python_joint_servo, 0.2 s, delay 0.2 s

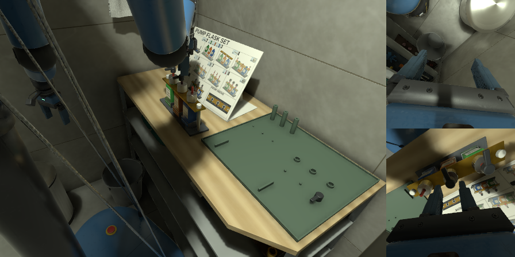R joints -36 28 74 1 -102 70, 500 92 923, -2 1 -100, 56 83 0, 36. L joints 78 -3 71 0 -68 -60, 144 510 682, 0 0 -100, -30 95 0, 94. Torso joints 757. Base. Camera -111 -480 1290, 61 51 -61, 66 -75 2
right.servo_j([-0.623, 0.490, 1.283, 0.021, -1.779, 1.217])
right.gripper.move(0.036)
left.servo_j([1.358, -0.048, 1.241, 0.000, -1.194, -1.055])
left.gripper.move(0.094)
torso.move(0.757)
base.move(0.000, 0.000, 0.000)

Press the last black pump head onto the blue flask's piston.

right.servo_j([-0.497, 0.354, 1.543, 0.021, -1.905, 1.094])
left.servo_j([1.358, -0.049, 1.243, 0.000, -1.194, -1.055])
